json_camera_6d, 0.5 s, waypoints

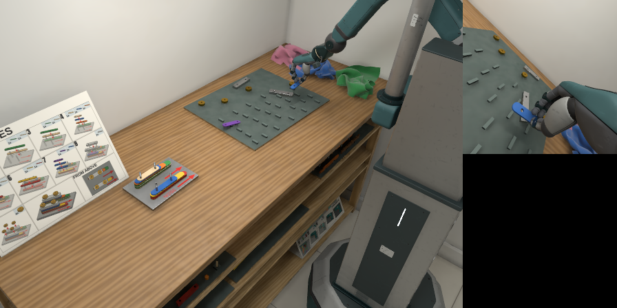R 271 -297 1657, -4 73 69, -71 -50 49, 5, tips 15 38 123, 23 56 124, 7 60 124. Base. Camera 924, 3 -77 -64
{"arm": {"position": [0.271, -0.297, 1.657], "rotation": [-0.701, 0.468, -0.538, -0.712, -0.502, 0.490], "gripper": 0.005, "thumb": [0.015, 0.038, 0.123], "index": [0.023, 0.056, 0.124], "middle": [0.007, 0.060, 0.124]}, "base": [0.000, 0.000, 0.000]}

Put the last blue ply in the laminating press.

{"arm": {"position": [0.271, -0.297, 1.657], "rotation": [-0.700, 0.468, -0.539, -0.713, -0.502, 0.490], "gripper": 0.000, "thumb": [0.017, 0.051, 0.118], "index": [0.022, 0.051, 0.122], "middle": [0.006, 0.052, 0.121]}, "base": [-0.036, 0.000, -0.001]}
